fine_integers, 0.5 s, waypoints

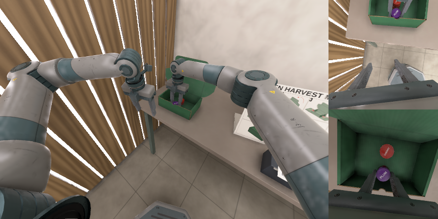R 720 75 47, 2 -1 -100, -39 -92 0, 45. L 516 202 145, 21 -3 -98, -17 -99 0, 78. Base. Head 13 42. Camera 138 20 527, 72 17 -67, 23 -97 0
71962,7477,4664,30723,-6272,315,4498,51622,20194,14481,30973,-2632,3274,7786,0,0,0,2280,7339

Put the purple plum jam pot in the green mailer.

71977,7481,3272,30709,-6272,308,5498,51601,20251,14465,30971,-2630,3273,7786,-2,4,1,2289,7332
